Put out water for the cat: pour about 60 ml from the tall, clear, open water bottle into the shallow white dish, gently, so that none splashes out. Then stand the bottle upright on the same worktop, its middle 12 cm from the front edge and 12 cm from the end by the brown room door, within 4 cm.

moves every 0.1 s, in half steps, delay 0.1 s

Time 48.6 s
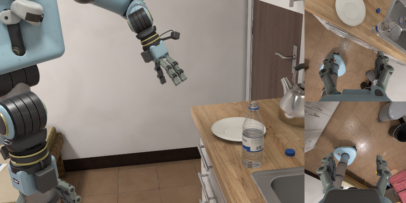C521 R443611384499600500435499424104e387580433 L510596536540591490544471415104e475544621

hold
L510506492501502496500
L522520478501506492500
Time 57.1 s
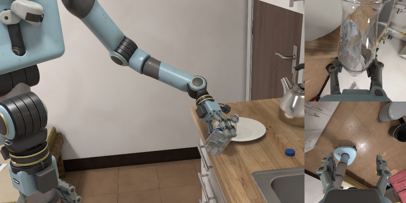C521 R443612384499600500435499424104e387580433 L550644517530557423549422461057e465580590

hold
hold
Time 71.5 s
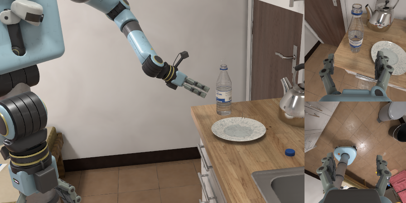C521 R443612384499600500435499424104e387580433 L539625595579554528533501405104e458543630

hold
hold
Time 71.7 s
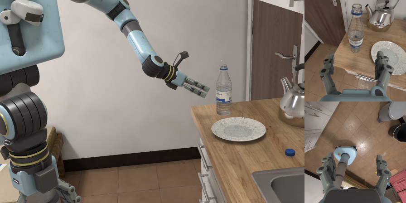C521 R443612384499600500435499424104e387580433 L538625595579554528533501405104e458543630

hold
hold
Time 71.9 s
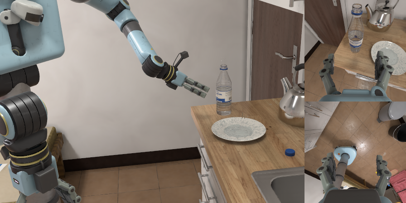C521 R443612384499600500435499424104e387580433 L538625595579554528533501405104e458543630

hold
hold
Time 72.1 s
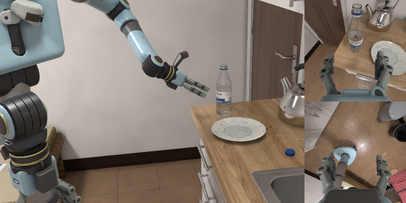C521 R443612384499600500435499424104e387580433 L538625595579554528533501405104e458543630

hold
hold
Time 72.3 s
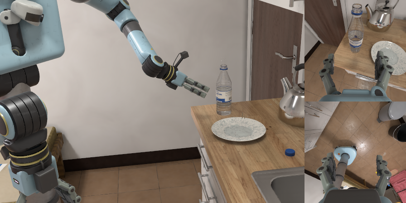C521 R443612384499600500435499424104e387580433 L538625595579554528533501405104e458543630

hold
hold
